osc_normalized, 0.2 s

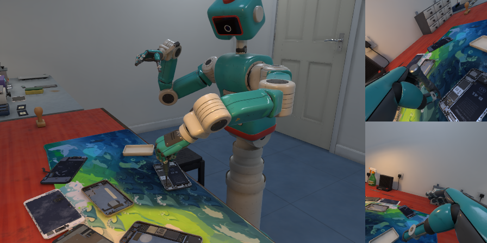R 355 -127 997, 45 66 -60, 88 -21 43, 63, tips 10 -8 81, 14 69 82, 3 70 83, -8 70 80, -19 69 68. L 486 224 832, -10 -40 -91, -94 34 -5, 5, tips 10 -20 82, 10 -40 83, 4 -30 43, -6 -28 37, -14 -27 35. Camera 745 728 1108, -49 -81 -31, -85 52 -1

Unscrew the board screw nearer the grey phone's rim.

[0.000, 0.000, 0.000, 0.000, 0.000, 0.000, -1.00, 0.000, 0.000, 0.000, 0.000, 0.000, 0.000, 0.000, 0.000, 0.000, 0.000, 0.000, 0.000, 0.000, 0.000, 0.000, -0.002, -0.007, -0.012, 0.000, 0.000, 0.000, 1.00, 0.000, 0.000, 0.000, 0.000, 0.000, 0.000, 0.000, 0.000, 0.000, 0.000, 0.000, 0.000, 0.000, 0.000, 0.000]
